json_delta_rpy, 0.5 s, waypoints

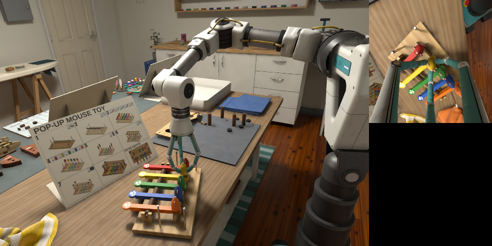R 503 11 92, 0 5 -100, -39 92 4, 18, tips 0 -13 197, 15 9 199, -14 8 199. Base. Camera 313 690 612, 23 -87 -44, -97 -23 -4

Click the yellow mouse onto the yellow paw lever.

{"arm": {"position": {"x": -0.3, "y": 0.1, "z": -12.0}, "rotation": {"roll": 0.4, "pitch": 0.1, "yaw": 0.0}, "grip": 0.32, "thumb": {"thumb_x": 0.0, "thumb_y": 35.0, "thumb_z": -15.1}, "index": {"index_x": -50.9, "index_y": -27.2, "index_z": -32.0}, "middle": {"middle_x": 50.0, "middle_y": -28.0, "middle_z": -32.0}}}
